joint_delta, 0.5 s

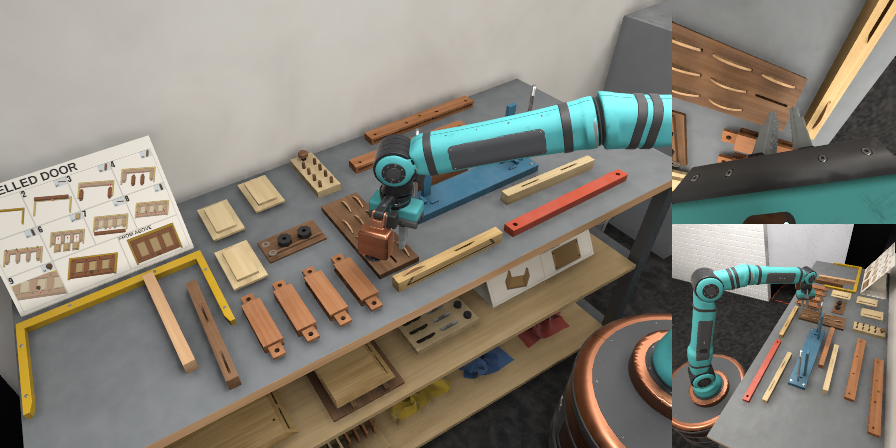R joints -59 15 91 0 75 -73, 440 633 76, 0 0 -100, -74 -67 0, 18. Base. Camera -361 1011 915, 72 -21 -66, -35 -93 -8

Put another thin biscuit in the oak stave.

R541552436501514020500 B500500500
